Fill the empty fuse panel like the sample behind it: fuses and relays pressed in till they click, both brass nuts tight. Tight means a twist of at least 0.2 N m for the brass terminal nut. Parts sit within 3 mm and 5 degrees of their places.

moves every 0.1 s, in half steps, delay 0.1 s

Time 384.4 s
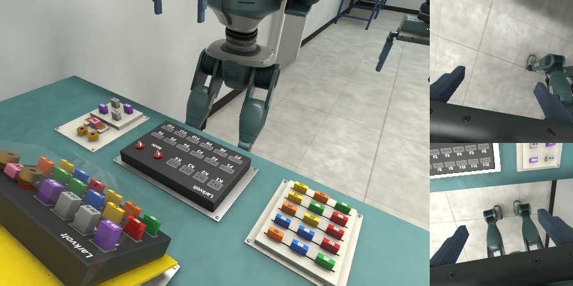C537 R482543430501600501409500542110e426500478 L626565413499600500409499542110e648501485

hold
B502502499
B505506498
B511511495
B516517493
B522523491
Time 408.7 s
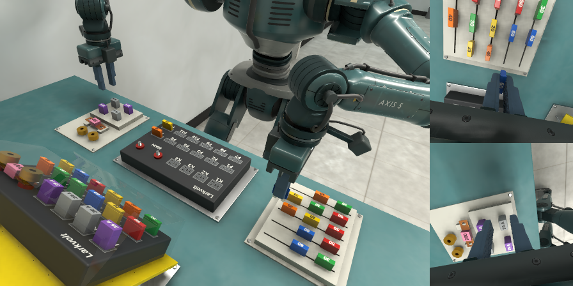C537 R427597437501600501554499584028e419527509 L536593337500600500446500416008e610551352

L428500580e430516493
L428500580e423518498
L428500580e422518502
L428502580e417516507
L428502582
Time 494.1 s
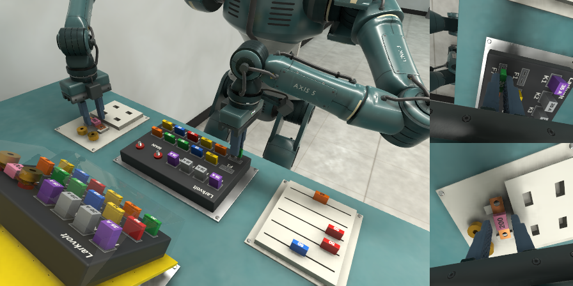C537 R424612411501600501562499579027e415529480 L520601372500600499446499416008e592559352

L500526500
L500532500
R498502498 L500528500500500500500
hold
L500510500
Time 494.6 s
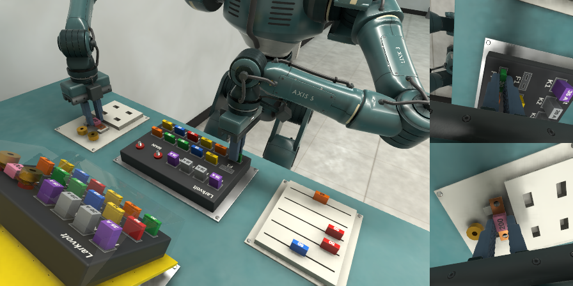C537 R424612411501600500562499579019e415529480 L520604372500600499446499416008e593560353

R500500500 L500500500500500500500
L500498500
hold
hold
L500498500500500500514
hold
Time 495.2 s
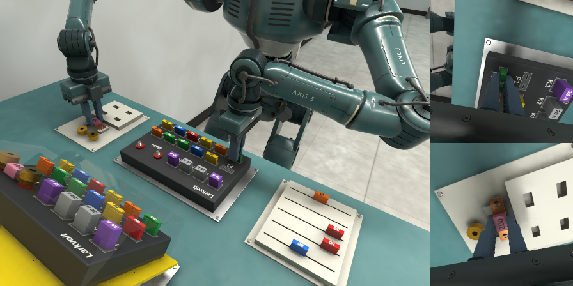C537 R424612411501600500562499579019e415529480 L520604372500600499446499416008e593561353

L500498500
hold
R500486500 L502486498
R500460500 L507464493
R507436495500498500500 L525460476
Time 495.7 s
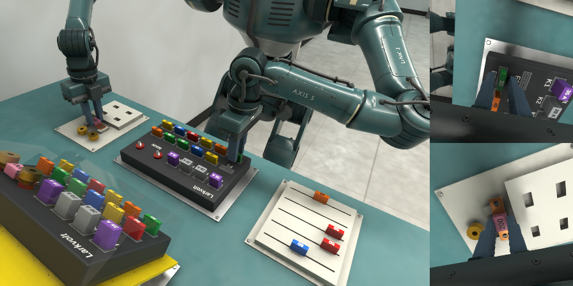C537 R424611411501600500562499579019e415529480 L520603372500600499446499416022e593560353

R517422487500496500500e501470494 L550476450
R538434471502496500500e502472470 L567492433
R560464450502496500500e504484446 L572498428
R574490441500496500500e510490423 L570500430
R579498437500496500500 L570500430
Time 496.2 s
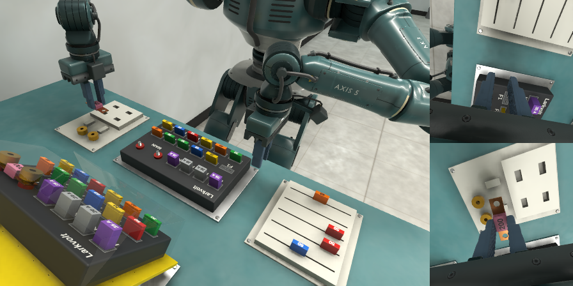C537 R432595405501600501559499581019e415523475 L533597359500600499446499416022e609553353

R579498437500496500500 L570498430
R579500437500496500500 L570500428
R579500437498496500500 L570500428
R579500437498496500500 L570500428e549468519
R576502441500496500500 L565506435
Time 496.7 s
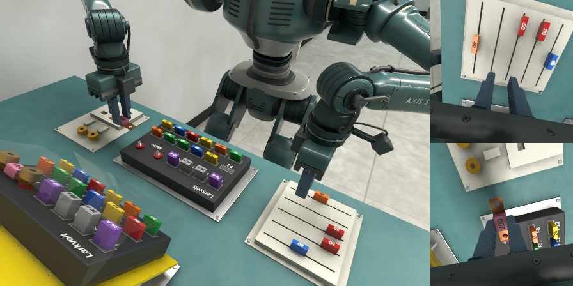C537 R453595388500600501556499583019e421522452 L553597339500600500446499416022e627546358

R569504446500496500500 L555520443500500500500
R550512459 L540532461
R527522477 L520534481
R512520492498498498500 L505526495
R502510498 L500512500
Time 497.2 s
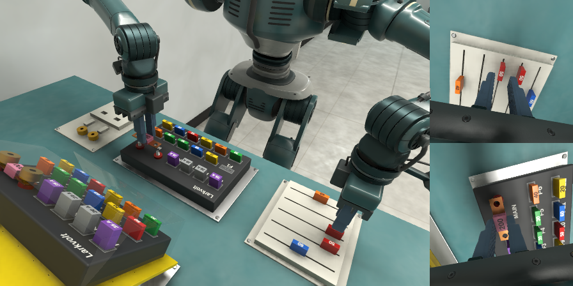C537 R469598376500600502554499584019e431525436 L566603326499600500446500416022e634543361

hold
hold
hold
R500506500 L498514500
R502512500 L500528500
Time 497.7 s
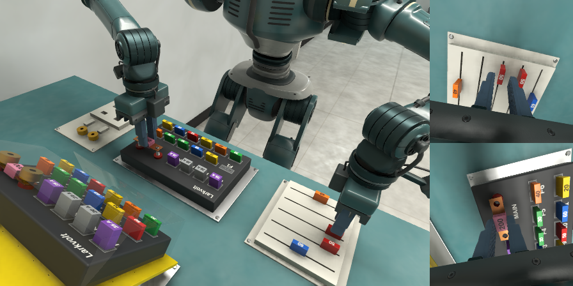C537 R469599375501600501553499585019e431525436 L566605326500600500446499416022e634544361

R502516500 L500530502
R500516500 L500522500500500500478
R500514500 L500512500
R500514500
hold
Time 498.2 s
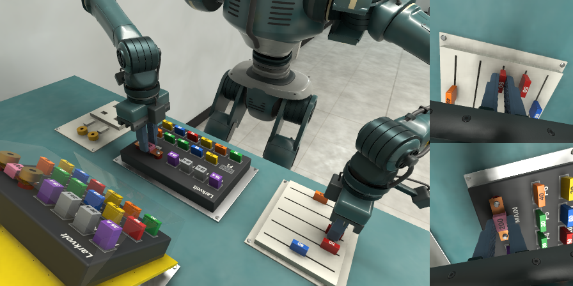C537 R469603375501600501553499585019e431527436 L566611326500600500446500416009e633546361

hold
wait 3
R500502500500500500510
R500502500500500500509
hold
hold
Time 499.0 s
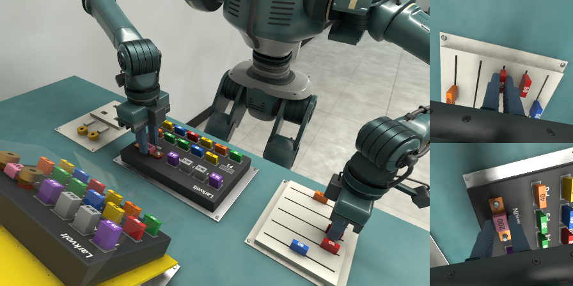C537 R469604376501600501553499585028e431528436 L566611327500600500446500416008e633546361

R496486501500498500507 L500484500
R489464506500496500500e492472511 L500456500e502496500
R471458515498488500500 L491430504e499480494
R444474526500474502500 L479416516
R426492535500464500500 L455428532
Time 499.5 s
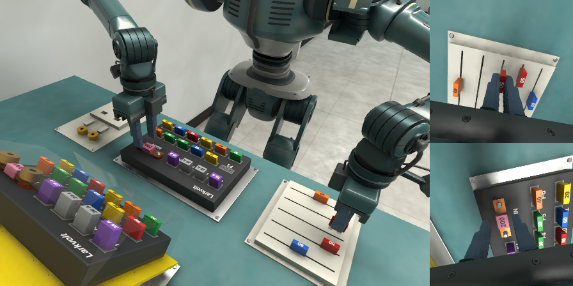C537 R466598377501600500550499587035e429524439 L565602327499600500446499416008e633544361

R421500540500462500500 L431466552
R419502542500462500500 L415492561
R415500541502462500500 L411500565
R413502543502462500500 L411500565
R413504543500462500500 L411500565e419524477
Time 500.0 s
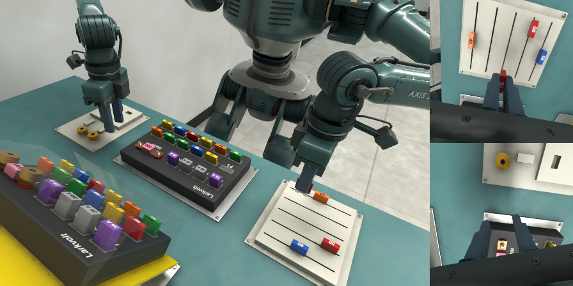C537 R445597387501600500517500599035e420524455 L546592340500600500446500416008e621547355

R424518537500464500500 L411502565e414518480
R448540527502466500500 L411502565
R473552515502470500500 L416506559500500502500
R489548504500478502500 L425516555
R498534500500488502500 L444526540
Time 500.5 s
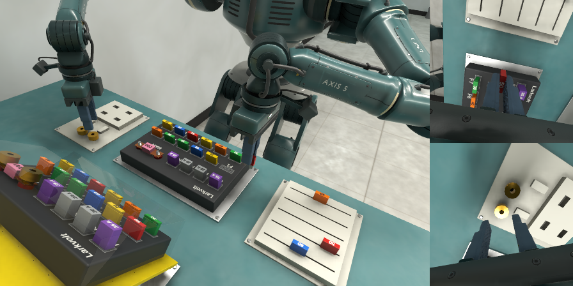C537 R428605396501600501484499599035e417527466 L522593358500600499446499416008e597553350

R500516500500496500500 L471534523
L493528507
L500514502
L500502500
L500500500
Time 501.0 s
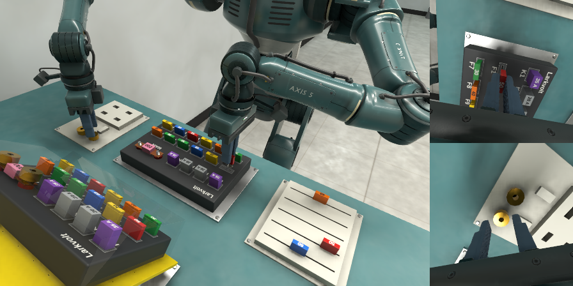C537 R428609396501600501479500598035e417529465 L515599364499600499446499416008e589557351

hold
R500508500500498500500 L500504500
R500526500 L500510500
R500530500500498500465 L500518500500500498500
R500516500 L500522500
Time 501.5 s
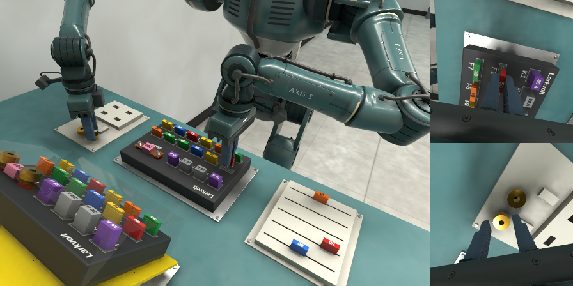C537 R428613396501600501478499598035e417530465 L514601364499600499446499416008e589557351

L500524500
R500500498 L500530500
L500530500
R498502498 L500526500
L500514500
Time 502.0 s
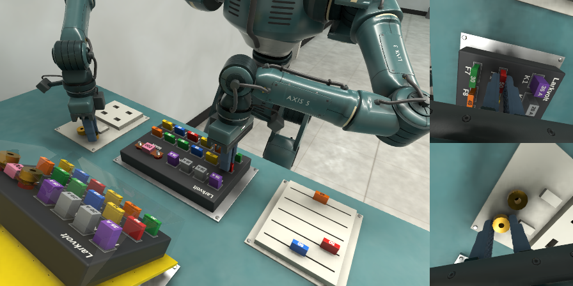C537 R428613396501600500478500597025e417531464 L514605364500600499446499416008e589559352

R500500500 L500502500
L500496500
hold
hold
L500496500500500500514
hold
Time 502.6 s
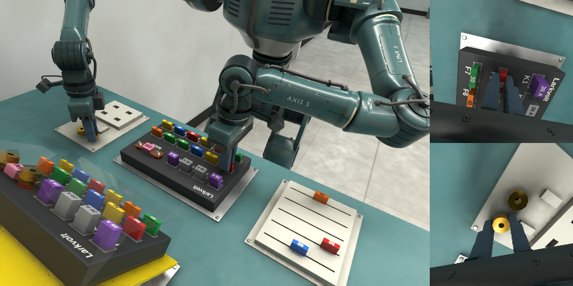C537 R428613396501600501478500597025e417531464 L514605364500600499446499416008e590559352

hold
hold
R500488500500498500500 L500486500e499488494
R500468500500492500500 L500460500
R500450500500482500500 L513438494500500500538
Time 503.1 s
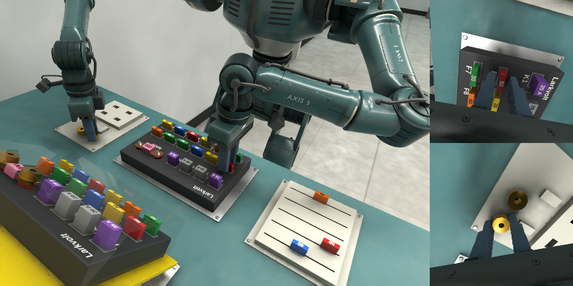C537 R428613396501600501477500597025e417531465 L514603364500600499446499416022e589558352

R500444500500470500500e497472507 L537428487
R504448499500464500500 L564436475
R509456496500464500500 L583456469
R518464491502462500500 L592472464
R525472486500462500500 L594476465
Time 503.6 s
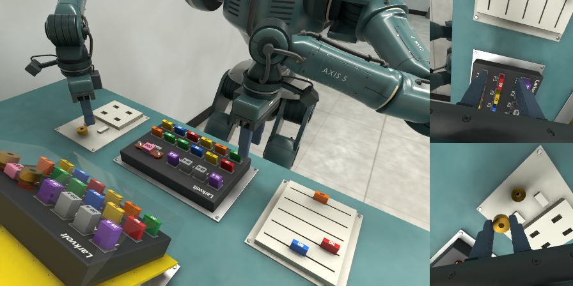C537 R429599395501600500452500588025e417525466 L527587359499600499446499416050e601550350

R534482482500462500500 L590478466
R541492479500462500500 L583478469
R547496476500464500500 L570482474
R549500477500464500500 L550488481
R550500475500462500500e513494464 L528494489
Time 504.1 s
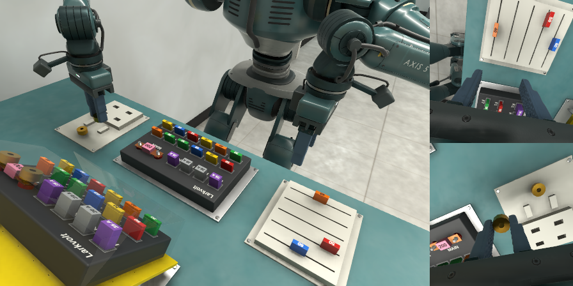C537 R438595390501600501424500565025e418523460 L550581350499600500446499416060e625543356

R548500474500462500500
R548500474500464500500 L502498498
R550500475500464500500 L500498500498500500500
R550500475500462500500 L500500500
R550500475500462500500
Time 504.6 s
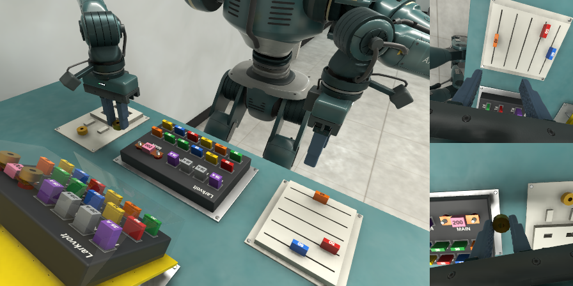C537 R452595384501600501406500535025e423523450 L554580349499600499446499416060e628542357

R550500475498462500500
R550500475498464500500
R550500475500464500500
R548500474500462500500
R547500476500462498500
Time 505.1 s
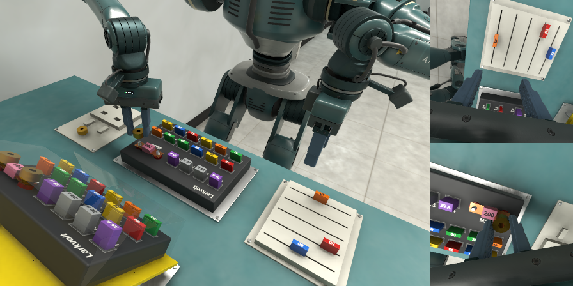C537 R465595377500600501400500500025e429524439 L554580349499600499446499416060e628542357

R543502479500466500500
R532508484500472500500
R518516489500480500500
R509518496500488500500
hold
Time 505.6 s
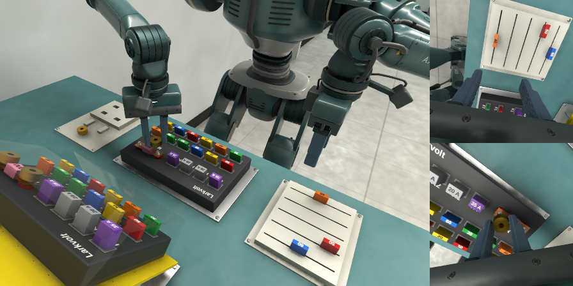C537 R475597372501600501404501471025e434526432 L554580349499600499446499416060e628542357

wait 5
R498500500
hold
hold
hold
R500506502
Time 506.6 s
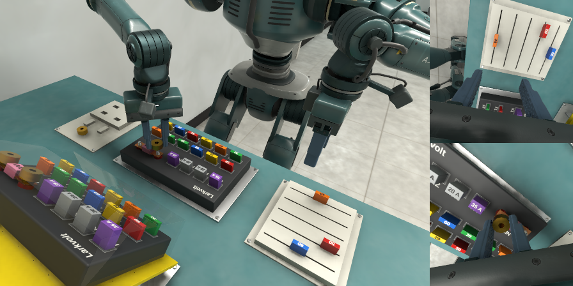C537 R475598372501600501405501469025e435526432 L554580349499600499446499416060e628542357

R502510502
R502512502
R500510500
R500510500
R500508500500508500500
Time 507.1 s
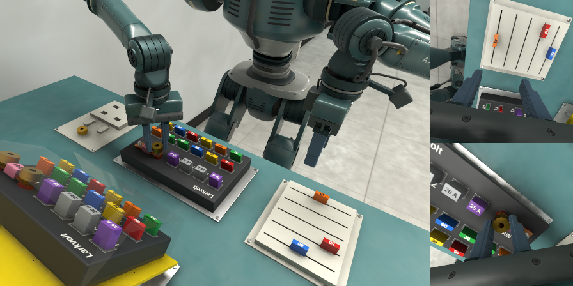C537 R475601372501600501405501469025e435528432 L554580349499600499446499416060e628542357

R500504502500546500500e500492498
R500502502500586500500 Le500492498
R500502502502604500500
R500502502500608500500
R500502502500608500500
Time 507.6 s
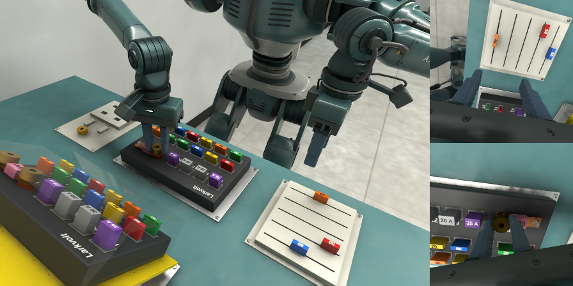C537 R475601372501600501405500532025e435527431 L554580348499600499446499416060e628541357

R500502502500606500500
R500502502500608500500
R500502502500608498500
R500502502500608498500e500496498
R500502502500608500500
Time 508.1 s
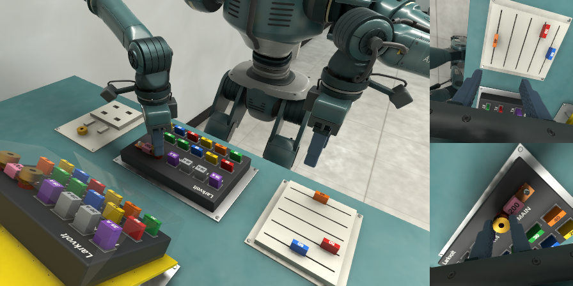C537 R475601372501600501476500597025e435527431 L554580348499600499446499416060e628541357

R500502502500608500500
R500502502500608500500
R500502502500608500500
R500502502500608500500
R500502502500608500500e498498500
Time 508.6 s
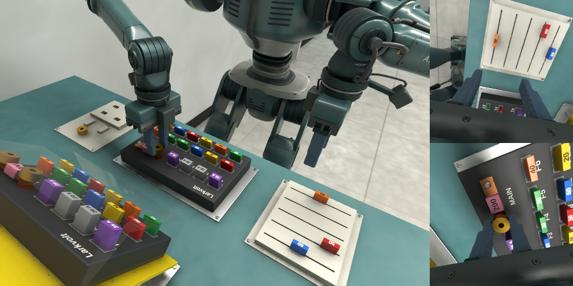C537 R475601372500600501570499571025e435527431 L554580349499600499446499416060e628540357

R500502502500608500500
R500502502500608500500
R500502502500608500500e498496500
R500502502500608500500
R500502502500608500500
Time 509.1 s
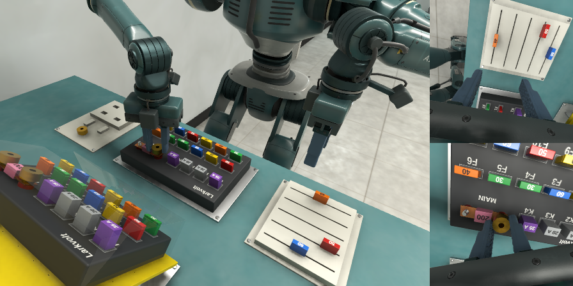C537 R475601372500600501598500478025e435526431 L554580348499600499446499416060e628540357

R500500502500608500500
R500500502500608500500e500494500 Le500502500
R500500502500608500500
R500500502500608500500
R500500502500608500500
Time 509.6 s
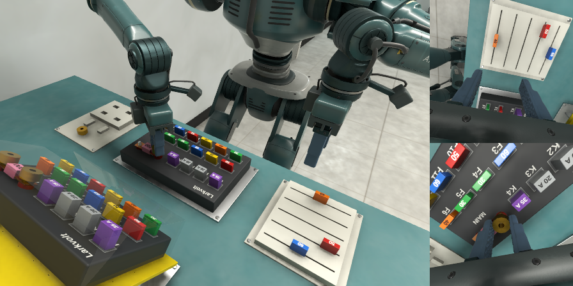C537 R475601372501600501533501406025e435526431 L554580348499600499446499416060e629540357

R500500502500608500500
R500500502500608500500e500492500 Le500502500
R500500502500600500500
R500500502500562500500
R500500502500522500500
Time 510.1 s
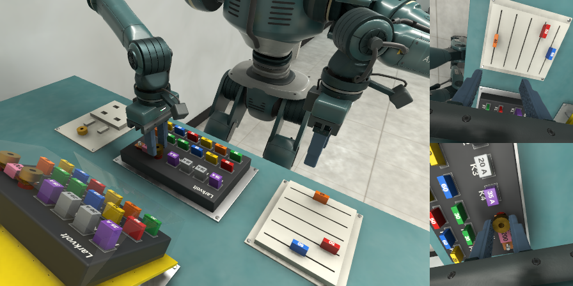C537 R475601372501600501442501418025e435525431 L554580349499600499446499416060e628541357

hold
hold
R500500502500500500510
R500500502500500500507
hold
hold
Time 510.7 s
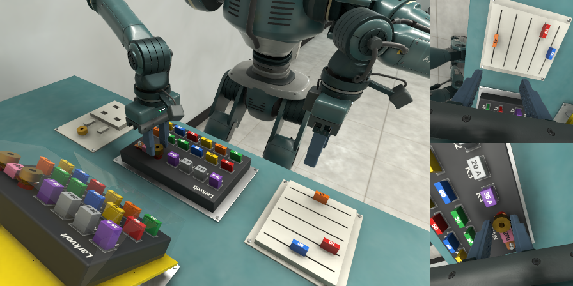C537 R475602372501600501439501421033e435525431 L554580349499600499446499416060e628541357

R500500498500474500500
R500500500500430500500
R500502500500402500500
R500502500500392500500
R500500500500392500500
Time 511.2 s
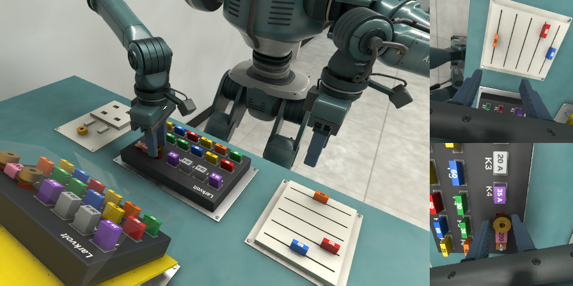C537 R475602372501600501478501402032e435525431 L554580349499600499446499416060e628541357

R500500500500390500500
R500500500500390500500
R500500500500392500500
R500500500500392500500
R500500500500392500500e498498500
